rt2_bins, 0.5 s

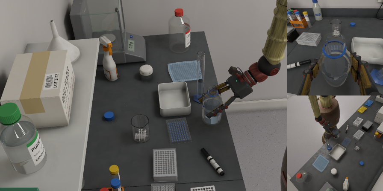R 441 -271 111, 81 13 -57, 16 -99 0, 70. Camera 629 787 1132, 4 -75 -66, -100 2 -8

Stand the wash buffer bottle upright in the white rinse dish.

0 128 121 188 128 128 128 136
